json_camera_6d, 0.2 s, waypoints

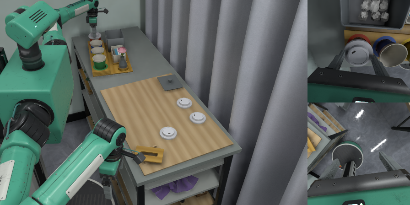R -126 248 998, -2 78 63, -19 61 -77, 110. L -402 -475 2115, -2 78 63, 13 62 -77, 73. Base. Camera 1080, 1 -78 -63
{"right": {"position": [-0.126, 0.248, 0.998], "rotation": [0.982, 0.132, -0.136, -0.189, 0.612, -0.768], "gripper": 0.110}, "left": {"position": [-0.402, -0.475, 2.115], "rotation": [0.992, -0.064, 0.110, 0.125, 0.624, -0.771], "gripper": 0.073}, "base": [0.000, 0.000, 0.000]}

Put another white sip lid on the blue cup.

{"right": {"position": [-0.126, 0.249, 0.998], "rotation": [0.982, 0.132, -0.136, -0.189, 0.614, -0.766], "gripper": 0.110}, "left": {"position": [-0.392, -0.484, 2.092], "rotation": [0.992, -0.061, 0.112, 0.125, 0.635, -0.762], "gripper": 0.073}, "base": [0.000, 0.000, -0.001]}
